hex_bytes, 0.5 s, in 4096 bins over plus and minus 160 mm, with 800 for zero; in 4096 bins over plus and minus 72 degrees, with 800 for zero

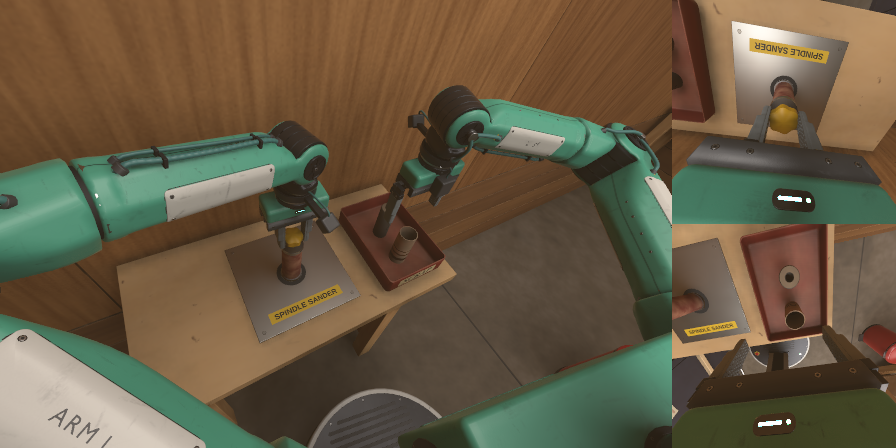R 217 441 416, 0 100 1, 88 0 48, 110. L -20 491 353, 0 100 0, -89 0 -45, 38. Base. Camera 638, 10 77 63, 99 -13 0

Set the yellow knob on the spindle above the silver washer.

80480280280080080000D7F58297DD802800D70FFF800800800
